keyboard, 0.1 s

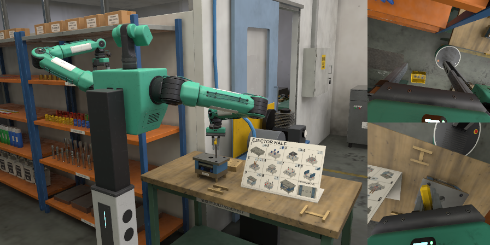R 170 552 1784, -2 100 -6, -98 -1 18, 15. L -536 131 2058, 0 100 0, 82 0 -58, 110. Base. Camera 773, -1 22 98, 100 4 0

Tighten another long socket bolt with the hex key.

R> x15
